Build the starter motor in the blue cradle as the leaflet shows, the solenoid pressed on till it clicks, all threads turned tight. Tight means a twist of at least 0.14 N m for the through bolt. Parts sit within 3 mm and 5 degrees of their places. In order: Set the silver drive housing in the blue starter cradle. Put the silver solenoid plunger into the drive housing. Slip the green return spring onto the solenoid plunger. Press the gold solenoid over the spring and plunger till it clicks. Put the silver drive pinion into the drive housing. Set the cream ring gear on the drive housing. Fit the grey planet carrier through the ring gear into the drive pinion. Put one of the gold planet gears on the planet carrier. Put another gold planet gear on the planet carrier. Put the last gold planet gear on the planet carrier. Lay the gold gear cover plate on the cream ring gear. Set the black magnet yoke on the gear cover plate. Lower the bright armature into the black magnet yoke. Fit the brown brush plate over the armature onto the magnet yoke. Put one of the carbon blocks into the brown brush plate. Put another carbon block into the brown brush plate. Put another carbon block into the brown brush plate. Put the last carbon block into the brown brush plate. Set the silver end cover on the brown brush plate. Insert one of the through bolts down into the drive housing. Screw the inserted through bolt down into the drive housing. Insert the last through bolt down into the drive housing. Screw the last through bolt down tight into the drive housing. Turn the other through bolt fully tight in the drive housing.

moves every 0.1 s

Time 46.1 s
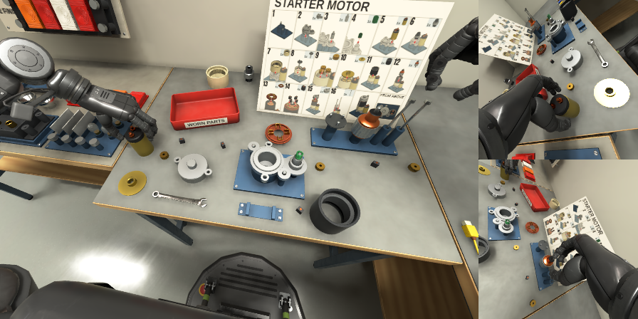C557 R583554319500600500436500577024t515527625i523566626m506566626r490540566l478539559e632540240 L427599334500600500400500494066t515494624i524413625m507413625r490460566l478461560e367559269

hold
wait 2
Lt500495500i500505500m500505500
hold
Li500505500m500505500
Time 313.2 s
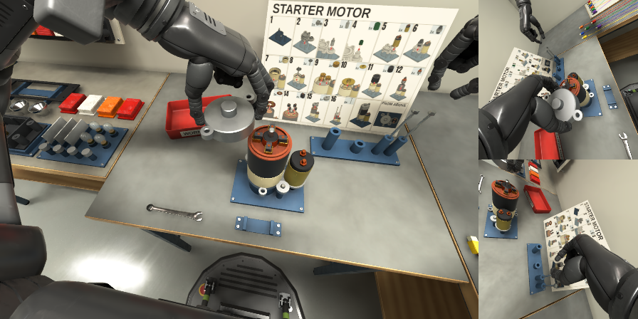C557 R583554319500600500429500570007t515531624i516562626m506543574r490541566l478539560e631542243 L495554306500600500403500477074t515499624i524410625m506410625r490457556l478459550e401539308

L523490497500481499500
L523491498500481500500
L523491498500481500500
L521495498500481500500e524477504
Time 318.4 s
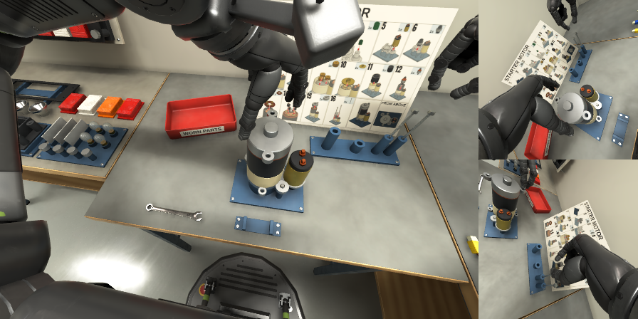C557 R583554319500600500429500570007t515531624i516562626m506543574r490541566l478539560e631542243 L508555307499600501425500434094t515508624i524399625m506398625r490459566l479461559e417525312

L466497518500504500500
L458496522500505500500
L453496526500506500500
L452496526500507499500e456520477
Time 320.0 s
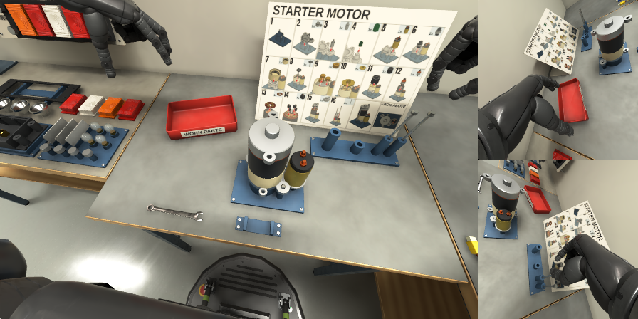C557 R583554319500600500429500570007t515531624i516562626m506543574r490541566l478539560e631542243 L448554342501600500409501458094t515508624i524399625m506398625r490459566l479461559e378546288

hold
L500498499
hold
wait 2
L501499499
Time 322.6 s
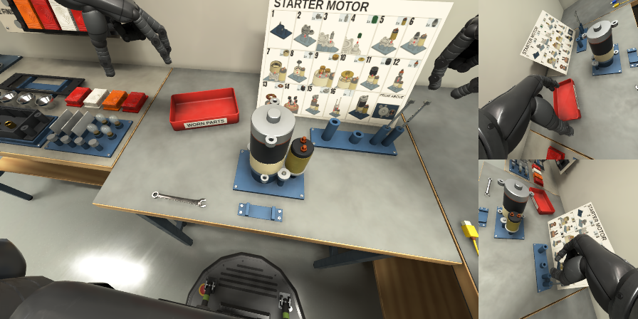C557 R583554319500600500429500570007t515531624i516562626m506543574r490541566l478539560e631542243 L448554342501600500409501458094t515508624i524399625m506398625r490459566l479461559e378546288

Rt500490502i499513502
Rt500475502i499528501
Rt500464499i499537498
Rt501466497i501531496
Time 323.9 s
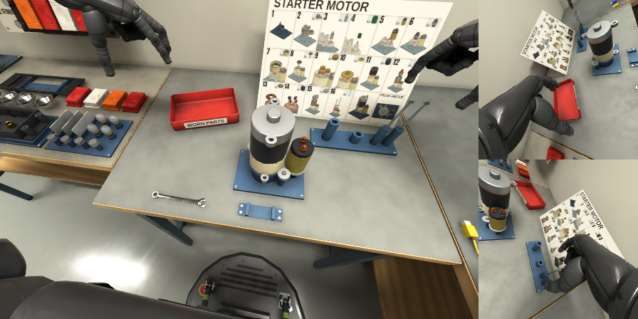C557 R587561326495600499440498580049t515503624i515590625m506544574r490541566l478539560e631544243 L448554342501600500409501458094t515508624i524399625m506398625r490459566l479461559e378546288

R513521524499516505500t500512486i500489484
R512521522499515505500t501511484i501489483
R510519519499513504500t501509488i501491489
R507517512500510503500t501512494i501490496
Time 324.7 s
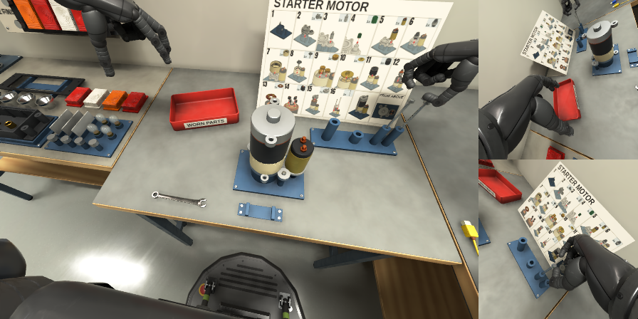C557 R592573336486599499462496592012t517528606i518567608m506544574r490541566l478539560e631549244 L448554342501600500409501458094t515508624i524399625m506398625r490459566l479461559e378546288

Rt499496500i500496499m500500497r500500498l501501498
Rt500499500i500499500m501500500r500500501l501500500
Rm500500501
Rt501504500l500500501
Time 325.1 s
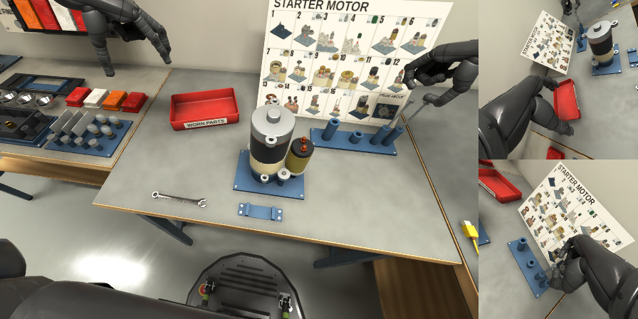C557 R592573336487599499461496592012t517527606i518565607m506543574r490541566l479539560e631549244 L448554342501600500409501458094t515508624i524399625m506398625r490459566l479461559e378546288

Rt500501500i500498500r499500500
Rt500501500i500500501
Rt500501500i500499500r500500499
Ri500501500r500499500
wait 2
R500505500
R500511500
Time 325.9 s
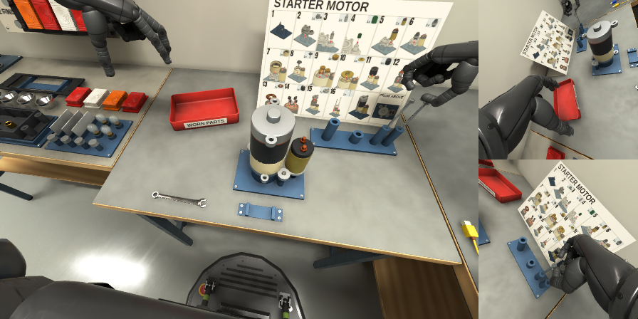C557 R592574336487599499461496592011t517528606i518565608m506544574r490540566l479539560e631549244 L448554342501600500409501458094t515508624i524399625m506398625r490459566l479461559e378546288

R500513499
R499509499
R499505499
hold
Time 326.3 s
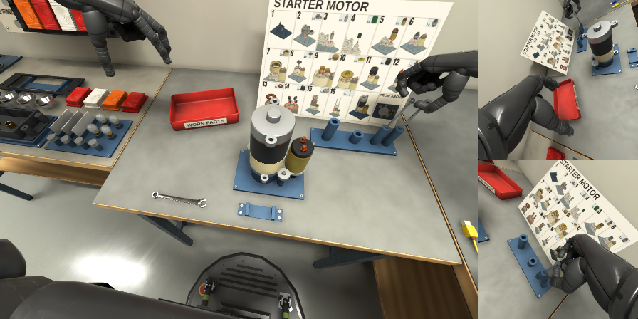C557 R592578336487599499461496592011t517528606i518565608m506544574r490540566l479539560e632550243 L448554342501600500409501458094t515508624i524399625m506398625r490459566l479461559e378546288

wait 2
Rt500505500i500495500
hold
Ri500495500
Ri501495500
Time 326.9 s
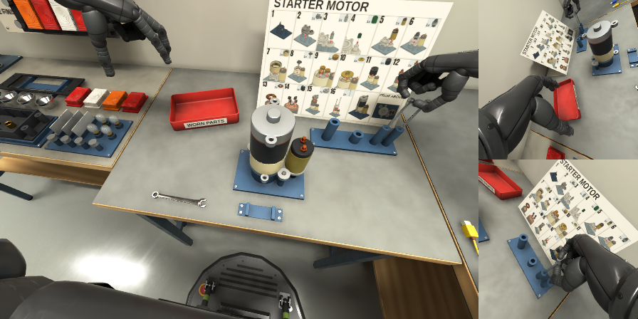C557 R592578336487599499461496592005t517533606i518561608m506543574r490540566l479539560e632550243 L448554342501600500409501458094t515508624i524399625m506398625r490459566l479461559e378546288

Ri501495500
Rt501501500i501495500
Rt500503500i500495500
Rt500501499i500498499
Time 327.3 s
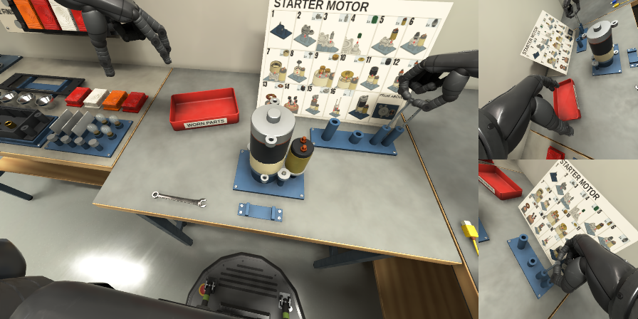C557 R592578336487599499461496592002t517533607i519557608m506543574r490540566l479539560e632550243 L448554342501600500409501458094t515508624i524399625m506398625r490459566l479461559e378546288

Rt500503498i500497498m500500498r500501498l500500499
Ri501497497m500500497r500500497l500500498
R500499499t501505498i501495498m500500497l500500497
Rm500500497r500500497
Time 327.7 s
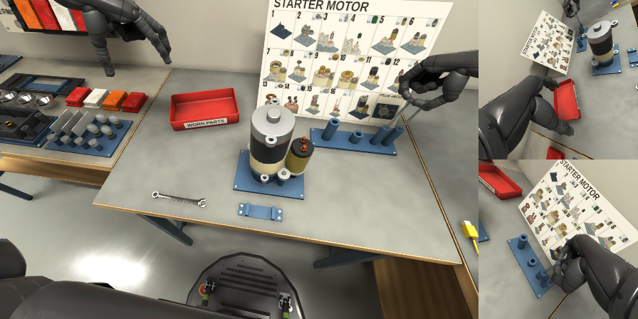C557 R592578336487599499461496592001t517534606i519557608m506544572r490540564l478539558e632550244 L448554342501600500409501458094t515508624i524399625m506398625r490459566l479461559e378546288

Rr500501498l500501498
Rm500500498
hold
R500497499
R500488499e500493499
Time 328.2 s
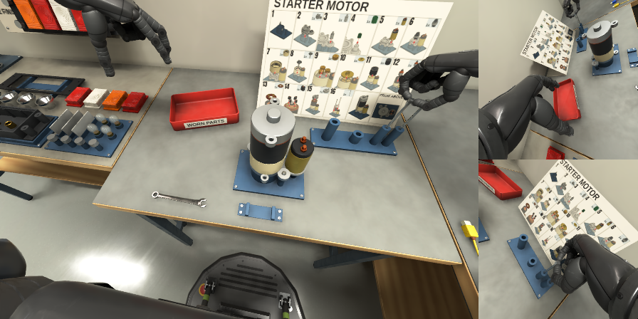C557 R592578336487599499461496592001t517534607i519556609m506544569r490541562l478540556e632550243 L448554342501600500409501458094t515508624i524399625m506398625r490459566l479461559e378546288

R499477499
R499468499
R499464499
R496463498500498500500
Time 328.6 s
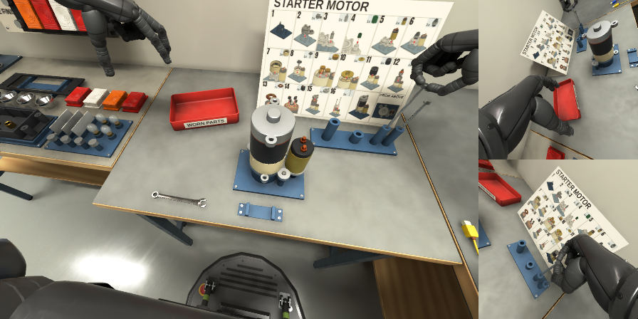C557 R592566336487599499461496592001t517534607i519556609m506544569r490541562l478540556e631546245 L448554342501600500409501458094t515508624i524399625m506398625r490459566l479461559e378546288

R489464497500495500500
R473468496500491500500
R457473494500488500500
R448476492500486500500e489485520
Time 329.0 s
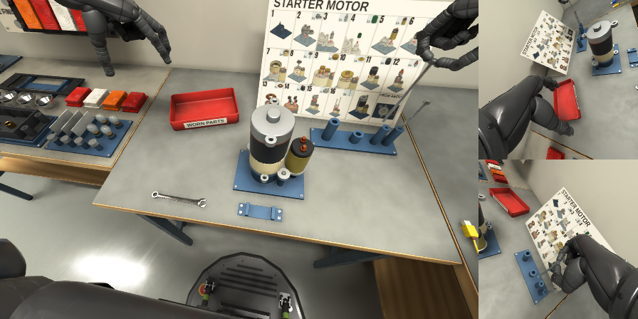C557 R582554335487599498451495587001t517534607i519556609m506544569r490541562l478540556e628542252 L448554342501600500409501458094t515508624i524399625m506398625r490459566l479461559e378546288

R447477492500485500500
R448476492500485500500
R448477492500486500500
R448477492500486500500
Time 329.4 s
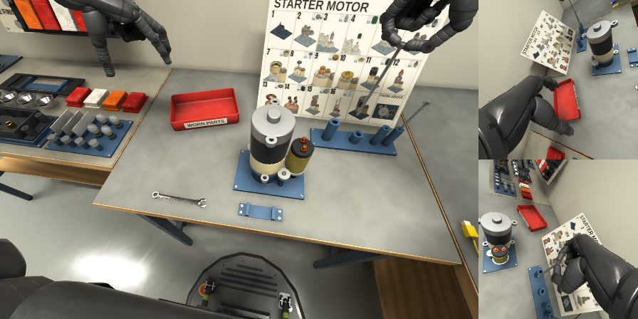C557 R560545332488599495434496575001t517534607i519556609m506544569r490541562l478540556e622536262 L448554342501600500409501458094t515508624i524399625m506398625r490459566l479461559e378546288

R448477491500486500500
R449476491500485501500e474482525
R449477492500485501500
R449477492500486500500
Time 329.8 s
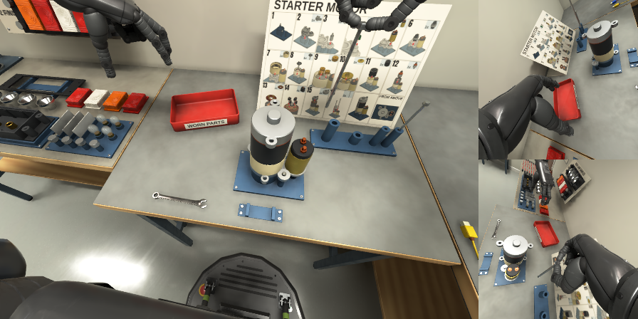C557 R539536329489599492420496560001t517534607i519556609m506544569r490541562l478540556e611529273 L448554342501600500409501458094t515508624i524399625m506398625r490459566l479461559e378546288

R449478492500486500500
R451477492500486500500
R456480493500487500500e465485519
R469491494500490501500e477492512
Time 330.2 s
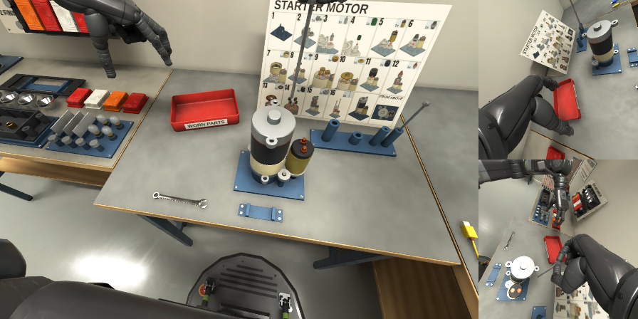C557 R519527326492599490410497543001t518534607i519556609m506544569r490541562l478540556e597522283 L448554342501600500409501458094t515508624i524399625m506398625r490459566l479461559e378546288

R483501496500494501500
R495504497500497501500
R500502498
hold
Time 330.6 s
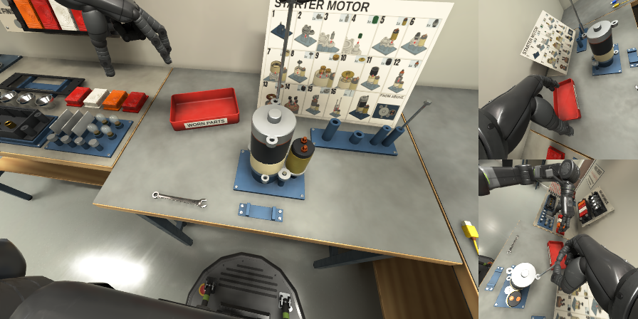C557 R514528325491599489407496537001t517534607i519556609m506544569r490541562l478540556e594522284 L448554342501600500409501458094t515508624i524399625m506398625r490459566l479461559e378546288

hold
hold
hold
R502499499
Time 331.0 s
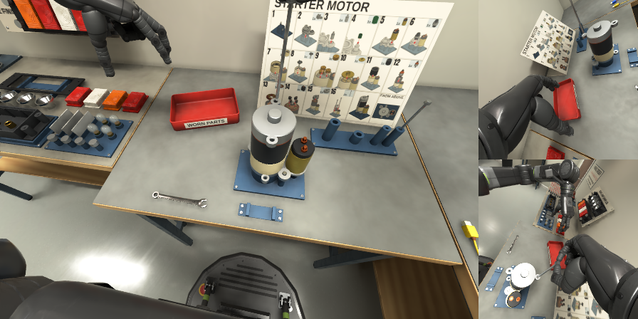C557 R514528325491599489407496537001t517534607i519556609m506544569r490541562l478540556e594522284 L448554342501600500409501458094t515508624i524399625m506398625r490459566l479461559e378546288

hold
R502499498
R502499498t500504498i501495496
hold
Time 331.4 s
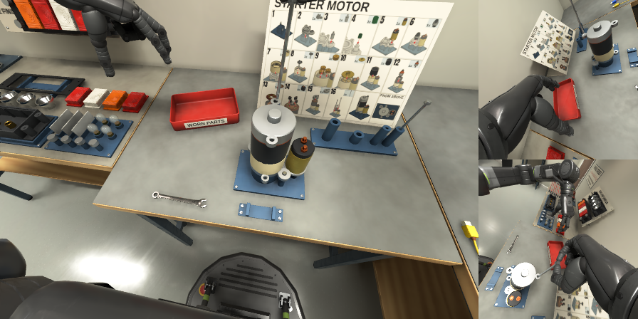C557 R514528325491599489407496537001t517534607i519556608m506544569r490541562l478540556e594522284 L448554342501600500409501458094t515508624i524399625m506398625r490459566l479461559e378546288

R501499499
hold
R501501499501500501500
R501502498501500502500
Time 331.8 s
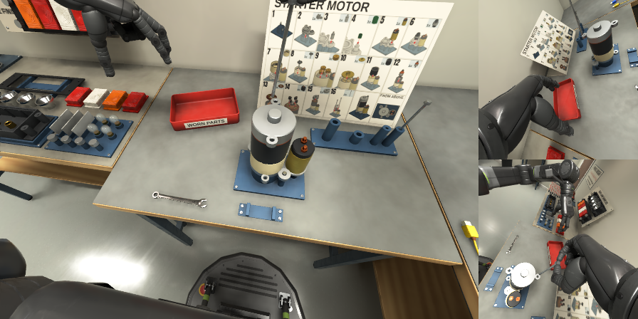C557 R514528325491599490407495537001t517534607i519556608m506544569r490541562l478540556e594523284 L448554342501600500409501458094t515508624i524399625m506398625r490459566l479461559e378546288

hold
R501500499
R501499499
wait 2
R501498498500500498500
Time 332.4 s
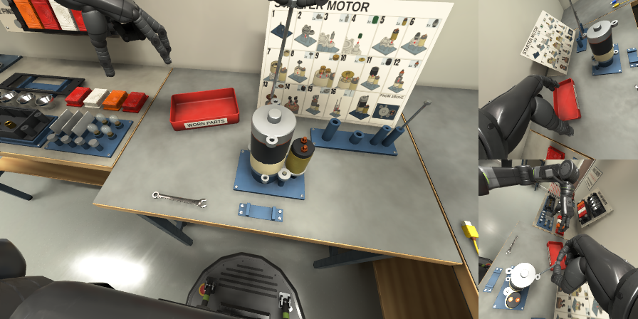C557 R514529325490599490407494537001t517534607i519556608m506544569r490541562l478540556e595524284 L448554342501600500409501458094t515508624i524399625m506398625r490459566l479461559e378546288

R501497498499500496500
R500497499498500496500
R500498499498500497500
hold
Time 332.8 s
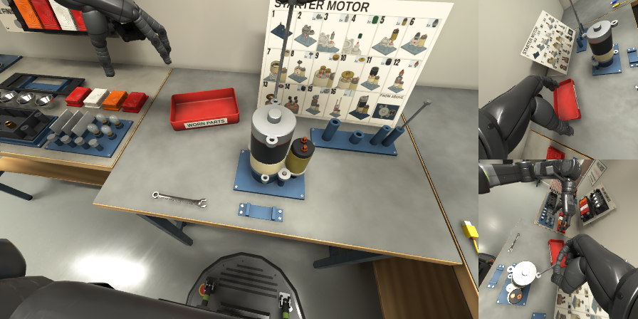C557 R514528325494599488407499537001t517534607i519556608m506544569r490541562l478540556e593521285 L448554342501600500409501458094t515508624i524399625m506398625r490459566l479461559e378546288

hold
R501500498500500499500
R501501498
hold
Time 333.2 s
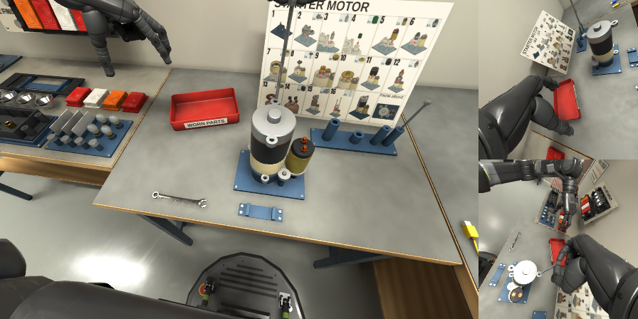C557 R514528325496599488407501537001t517534607i519556608m506544569r490541562l478540556e592521285 L448554342501600500409501458094t515508624i524399625m506398625r490459566l479461559e378546288

R501500499
hold
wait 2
R501499498499500500500
hold
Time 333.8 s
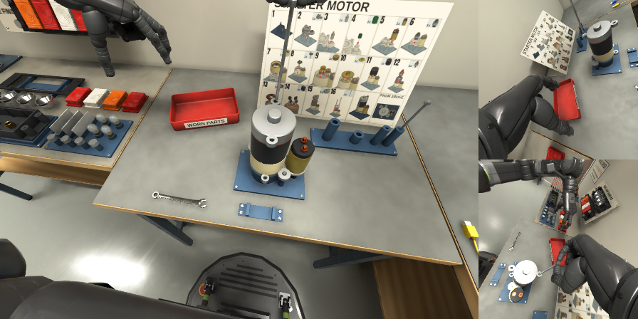C557 R514529325496599487407501537001t517534607i519556608m506544569r490541562l478540556e592521285 L448554342501600500409501458094t515508624i524399625m506398625r490459566l479461559e378546288

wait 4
R501499499
hold
hold
R501501499
R501503499
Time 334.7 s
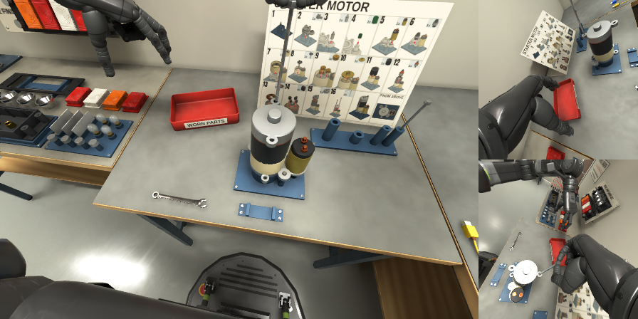C557 R514529325496599487407501537001t517534607i519556608m506544569r490541562l478540556e592522285 L448554342501600500409501458094t515508624i524399625m506398625r490459566l479461559e378546288

R501502499501501500500
hold
hold
hold
hold
